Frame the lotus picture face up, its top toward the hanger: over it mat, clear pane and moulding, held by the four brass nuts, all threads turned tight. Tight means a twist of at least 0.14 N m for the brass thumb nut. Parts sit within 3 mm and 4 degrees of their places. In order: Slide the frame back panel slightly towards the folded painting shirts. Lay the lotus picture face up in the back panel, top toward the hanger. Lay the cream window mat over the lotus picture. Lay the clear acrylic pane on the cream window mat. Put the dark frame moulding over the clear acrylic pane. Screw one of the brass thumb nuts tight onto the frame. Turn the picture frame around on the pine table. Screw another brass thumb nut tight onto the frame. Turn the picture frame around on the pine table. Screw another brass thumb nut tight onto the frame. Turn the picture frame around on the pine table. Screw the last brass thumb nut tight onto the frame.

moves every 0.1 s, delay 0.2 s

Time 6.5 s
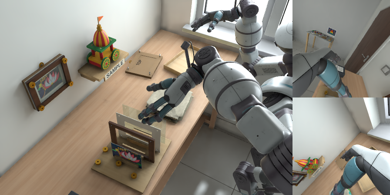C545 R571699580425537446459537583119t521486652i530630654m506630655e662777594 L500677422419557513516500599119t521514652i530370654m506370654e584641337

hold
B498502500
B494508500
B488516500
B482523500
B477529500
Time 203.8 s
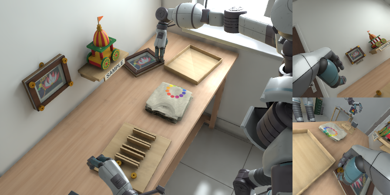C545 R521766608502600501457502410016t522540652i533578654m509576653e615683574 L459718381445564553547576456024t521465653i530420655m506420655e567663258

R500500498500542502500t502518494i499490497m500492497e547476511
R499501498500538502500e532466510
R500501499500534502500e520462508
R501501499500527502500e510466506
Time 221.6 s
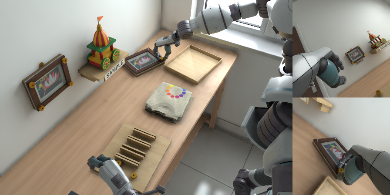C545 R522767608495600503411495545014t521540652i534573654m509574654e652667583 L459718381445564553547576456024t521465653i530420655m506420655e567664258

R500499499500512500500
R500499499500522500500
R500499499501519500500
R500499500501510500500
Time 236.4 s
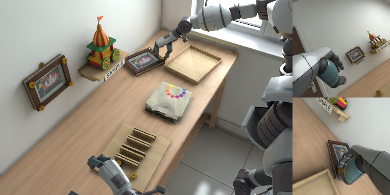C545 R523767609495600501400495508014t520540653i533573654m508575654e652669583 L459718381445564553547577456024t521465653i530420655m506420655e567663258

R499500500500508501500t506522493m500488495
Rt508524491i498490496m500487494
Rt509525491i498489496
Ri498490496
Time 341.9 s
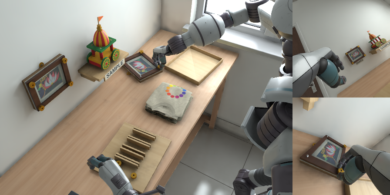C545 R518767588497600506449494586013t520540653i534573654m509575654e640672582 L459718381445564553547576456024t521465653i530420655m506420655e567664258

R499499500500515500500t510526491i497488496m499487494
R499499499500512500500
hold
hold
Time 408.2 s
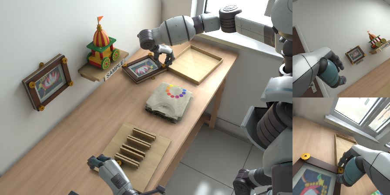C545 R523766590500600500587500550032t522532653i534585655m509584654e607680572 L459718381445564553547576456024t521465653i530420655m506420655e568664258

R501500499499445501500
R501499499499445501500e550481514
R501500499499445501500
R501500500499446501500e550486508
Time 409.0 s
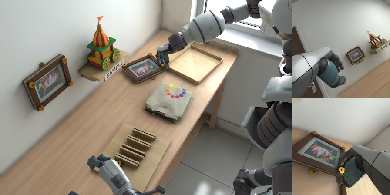C545 R524766589502600501441501581036t521530653i534586655m509587655e645665583 L459718381445564553547577456024t521465653i530420655m506420655e567664258

R500500501498466501500e509486501
R500499502498471501500e500481501
R500499502499477501500
R500500501499481501500e493486501
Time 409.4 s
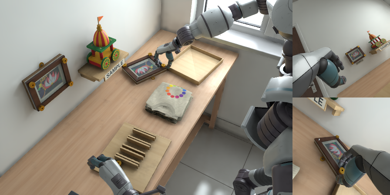C545 R524767589501600501409501542036t521530653i534586655m509586655e650661584 L459718381445564553547577456024t521465653i530420655m506420655e567664258

R500501501499482500500
R500499502499482500500
R499499501500481500500
R499500501500480500500e503521499
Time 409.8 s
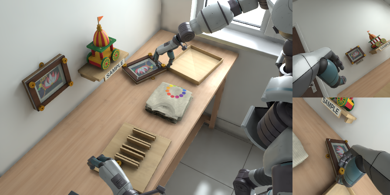C545 R524766590500600500401500512036t521530653i534586655m509586655e648655584 L459718381445564553547576456024t521465653i530420655m506420655e567664258

R500501500499478500500e505531498
R501501500499477500500e503532497
R499499500500477500500e498529497
R499500500500475500500e493529496
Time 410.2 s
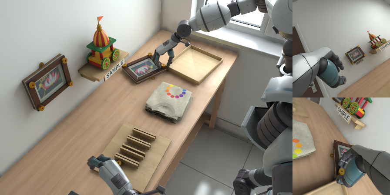C545 R524767590501600500401501483036t521530653i534586655m509586655e648661583 L459718381445564553547576456024t521465653i530420655m506420655e567664258

R499500500500468500500e484535494
R499499501500460500500e473534492
R500502501500454500500
R499501501500449499500
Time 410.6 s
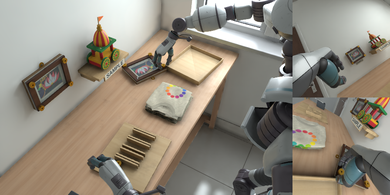C545 R524766590500600501415500447036t521530653i534586655m509586655e646674582 L459718381445564553547577456024t521465653i530420655m506420655e568664258

R498499501500452499500e441504489
R498500500500461498500
R499499501501475498500
R500500500501489498500
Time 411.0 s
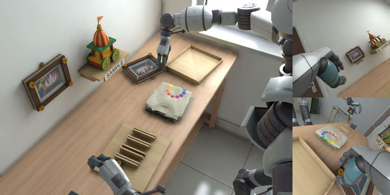C545 R524766590498600499469499405036t521530653i534586655m509586655e627682578 L459718381445564553547576456024t521465653i530420655m506420655e568664258

hold
R501500501
hold
hold
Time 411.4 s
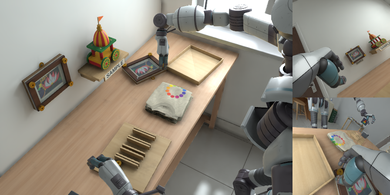C545 R523766590499600499491499400036t521530653i534586655m509586655e618682575 L459718381445564553547577456024t521465653i530420655m506420655e567664258

R499500500
R499501500
hold
R500501501
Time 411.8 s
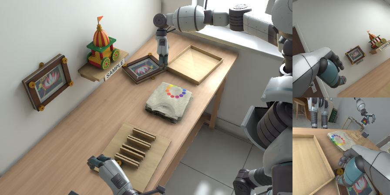C545 R523766590500600500491500400036t521530653i534586655m509586655e618682575 L459718381445564553547576456024t521465653i530420655m506420655e567664258

hold
hold
Rt500502500i500498500m500498500
R501501500t500505500i500494500m500494500
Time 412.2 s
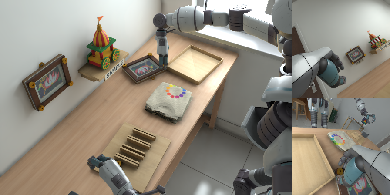C545 R523767590500600500491500400036t521530653i534586655m509586655e618682575 L459718381445564553547576456024t521465653i530420655m506420655e567664258

R502501501t500508500i500491500m500491500
R502500501500501500500t500510500i500495500m500495500
R501500501500502500500t500503500i500494500m500495500
R500500500500503500500t500499500i500499500m500499500
R500500500500509500500t501502499i500497499m500497499
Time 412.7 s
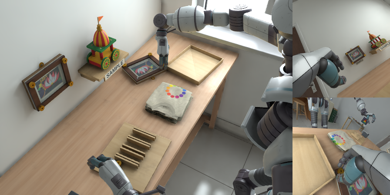C545 R524767591500600500490500400022t521537653i534578655m509579655e618682575 L459718381445564553547577456024t521465653i530420655m506420655e567664258

R500500500500518500500t501506498i499497498m500496498e521497506
R501501500500533500500t501507498
R501500499500546500500t501507498i499496499m500497498
R502500499500552501500t501508498m500496499e560491510
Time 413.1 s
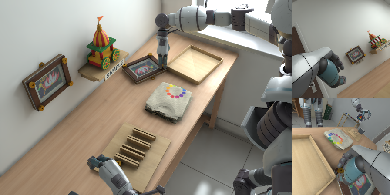C545 R524767591501600500476500403018t522538653i534576654m509577654e623682577 L459718381445564553547576456024t521465653i530420655m506420655e567664258

R501499499500551502500t501510497i499495499m500495498e553478509
R501500499500542502500t502511497i499494498e538471508
R500500499500533502500t502513496i499493498m500493497e523473506
R500500499500528501500t502512497m500493498e515474504
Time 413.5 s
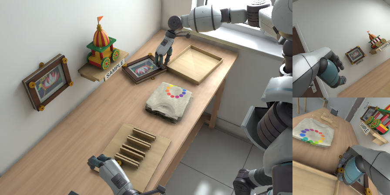C545 R524767590501600500415501447016t521540652i533575654m509576654e646674582 L459718381444564553547577456024t521465653i530420655m506420655e568664258

R501500499500526500500
R501500499501524500500
R501500499501522501500e504484502
R501500500501521501500e500483502
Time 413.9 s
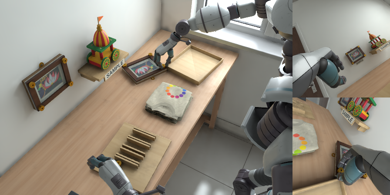C545 R524767590501600500401501485015t521540652i534575654m509575654e651665583 L459718381445564553547577456024t521465653i530420655m506420655e567664258

R500500500500520500500
R500501499500520500500
R500501500500522500500
R500500500500526500500e501508499
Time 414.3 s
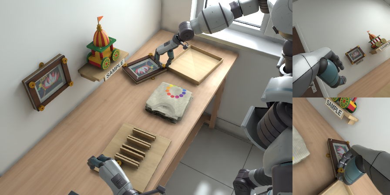C545 R524767590500600500401500512015t521540652i534575654m509575654e651661584 L459718381445564553547577456024t521465653i530420655m506420655e568664258

R499500500500529500500
R499500500501531500500
R499500499501536499500e485512499
R499500499501545499500
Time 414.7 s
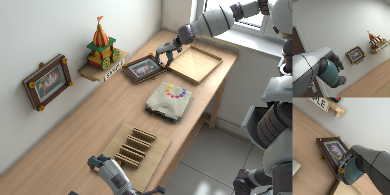C545 R524767590500600499411500546015t521540652i534575654m509575654e652664583 L459718381445564553547577456024t521465653i530420655m506420655e567664258

R498500500501551500500e463513497
R498500499501554500500
R498500499501555499500e449515493
R499500499500555498500
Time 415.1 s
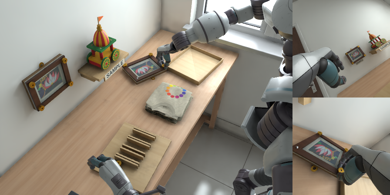C545 R524767590499600499455500589015t521539652i534574654m509575654e643669582 L459718381445564553547577456024t521465653i530420655m506420655e567664258

R499499499500555498500e447517487
R499499499500555498500
R499500499500555498500e453518482
R499500499499555498500
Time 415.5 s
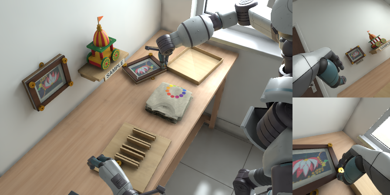C545 R524767590498600500532501595015t521539652i534574654m509575654e624676578 L459718381445564553547576456024t521465653i530420655m506420655e568664258

R499499499499550498500
R500499498499541498500e474513487
R500499498500527499500
R500499499500513499500t505513497m499493497
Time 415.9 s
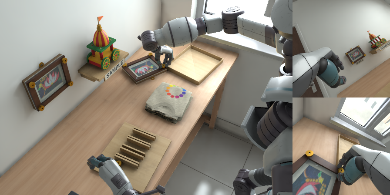C545 R523767590499600500589501545015t520539652i534574654m509576654e608684571 L459718381445564553547576456024t521465653i530420655m506420655e567664258

hold
hold
Rt504508498i499497499m500496498
Rt503509498i499496499m500495498
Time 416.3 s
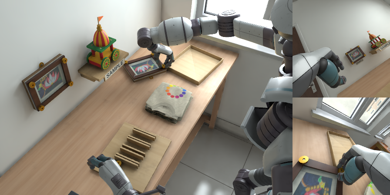C545 R523767589500600500598500522015t520540653i534574654m508576654e603686569 L459718381445564553547576456024t521465653i530420655m506420655e568664258

Rt503510497i499495499
R501498500t502512496i499493498m500494497
Rt502513496m500493497
Rt502514496i499491498m500492497
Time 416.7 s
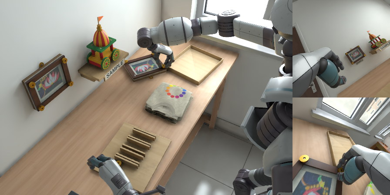C545 R523767589500600500598500522015t522540653i534575654m508576654e603686569 L459718381445564553547576456024t521465653i530420655m506420655e568664258

hold
Rt502509498i499494498m500495498
Rt501507499i499496499m500496499
Rt501503499i499499499m500499499
Rt500501500i500501500m500501500
Rt500500499
R500498499500499500500t500500499i500501500m500501500
R500499499500498500500t500499500i500501500
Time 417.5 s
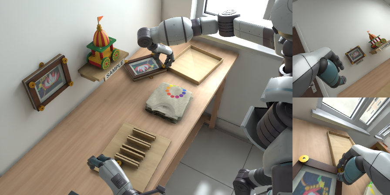C545 R524767589500600500598500522017t521538653i534576655m509576654e603686569 L459718381445564553547576456024t521465653i530420655m506420655e568664258

R500499500500495500500t500497500i500503500m500503500
R500500500500489500500t500493501i500509500m500507500
R500499500500482500500t500492501i499511500m500509500
R500500499500469500500i499507500e517488510
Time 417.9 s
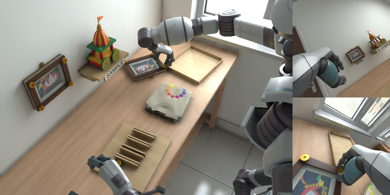C545 R523766589500600500596500527021t521537653i534578655m509578654e604686569 L459718381445564553547576456024t521465653i530420655m506420655e568664258

R501500500500456500500t500497500
R502500499500450500500e534481516
R502500499499448501500
R501500500499448501500e543481515
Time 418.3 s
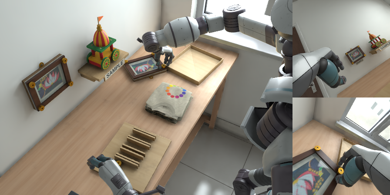C545 R523766589501600500571499571036t521530653i534587655m509586654e610681573 L459718381445564553547577456024t521465653i530420655m506420655e568664258

R501501500500448501500
R501500499500449501500e547483511
R502501499499449501500
R500499500499448501500e548485507
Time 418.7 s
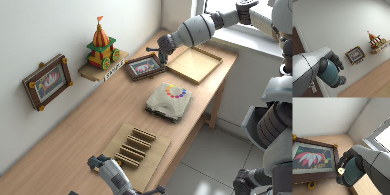C545 R524766589501600501502499600037t521530653i534587655m509586654e627674579 L459718381445564553547577456024t521465653i530420655m506420655e568664258

R501500500499449501500
R501499501499458502500
R501499501499469502500e523491501
R501504501501483504500
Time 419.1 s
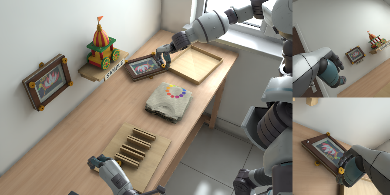C545 R524766589502600501435500576037t521530653i534587655m509586654e645668583 L459718381445564553547577456024t521465653i530420655m506420655e567664258

R500506500502494506500
hold
hold
R500502500
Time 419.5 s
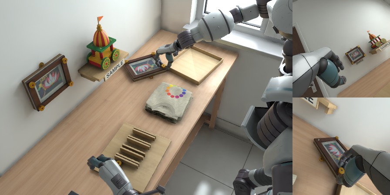C545 R524767589496600504420495560036t521530653i533587655m509586654e652667583 L459718381445564553547576456024t521465653i530420655m506420655e567664258

hold
Rt500502500i500497500m500499501
R500500501500501500500t500506500i500494500m500496501
R500499501t500509500i500491500m500492500
Rt500511500i500489500m500489500
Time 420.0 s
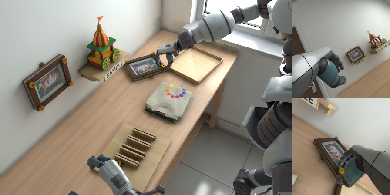C545 R524767589495600504420494560035t521530653i533585655m509586654e653667583 L459718381445564553547577456024t521465653i530420655m506420655e567664258

R499500501t500506500i500494500m500494500
R499499502500502500500t500504500i500495500m500495500
Rt501505499i500496499m500498499
R500500501500503500500t502517494i499491496m500493496
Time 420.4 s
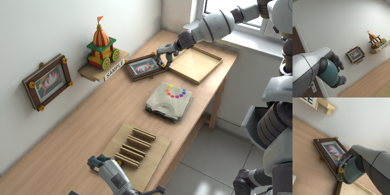C545 R524767589495600504421494560018t521538654i534576655m509577655e653667583 L459718381445564553547577456024t521465653i530420655m506420655e567664258

R500500500500503500500t503526491i498488495m500489495
R500500500500502500500t503523492m499490496
R500499500500501500500t504528489i497486495m499488494
Rt504529489m499487494
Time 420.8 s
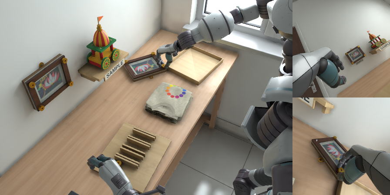C545 R524767590496600504423494564014t521540653i534574654m509576654e652668583 L459718381445564553547576456024t521465653i530420655m506420655e567664258

Rt504529489i497485495m499486494
R499499500
R498499501
R495499503
R493499504t505526490i497487495m500487494
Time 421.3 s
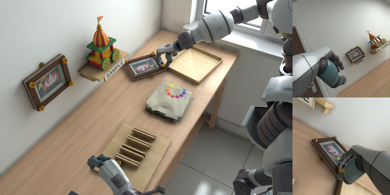C545 R524767590496600504423494564013t520541653i534573654m508576654e652668583 L459718381445564553547577456024t521465653i530420655m506420655e567664258

R491499504t505525491i497488496m500488495e490498501
R491499505t505524491e490497501
R491499505m500489495
R493500503t504524492i498488496
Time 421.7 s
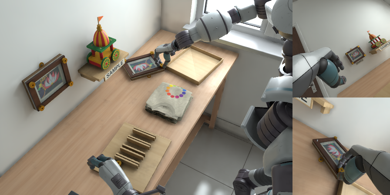C545 R521767591496600504423494564013t521541653i534573654m508576654e650668583 L459718381445564553547576456024t521465653i530420655m506420655e567664258

R495500502t504523492
hold
Rt504523493i498491497m500492497
hold
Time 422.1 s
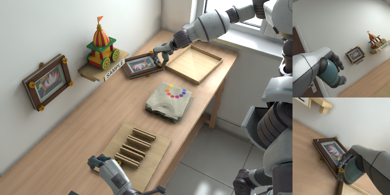C545 R519767593496600504423494564013t521539653i534572654m508574653e647668583 L459718381445564553547577456024t521465653i530420655m506420655e567664258

Ri498492497
R498500500500502500500t504523493
R498499500500512500500
R497499500500521500500t504520494i498494498m501494498
R497500500501518501500
R497500500501510500500m500494497
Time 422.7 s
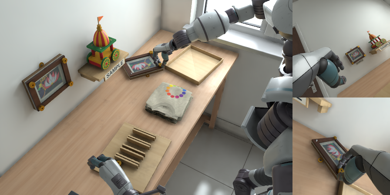C545 R519767593496600504428495569014t520539653i534572654m508574654e646668583 L459718381444564553547577456024t521465653i530420655m506420655e568664258

hold
hold
hold
R498500500500510501500t505523493i499492497m500493497e491500499
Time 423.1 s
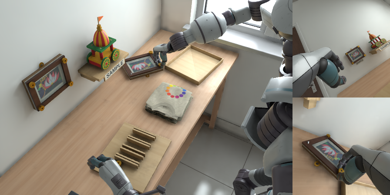C545 R518767593497600505441495581014t520539653i533572654m508575654e642671582 L459718381445564553547577456024t521465653i530420655m506420655e568664258

R498499500500518501500
R498500500501514500500m500492497
R498500500501506499500
Rm500491496
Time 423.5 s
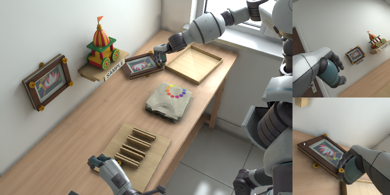C545 R518767592497600505452494587014t520539653i534572654m508575654e640671582 L459718381444564553547577456024t521465653i530420655m506420655e567664258

hold
R499499500500502500500
R499499500500509500500t506521493
R499500500500515500500
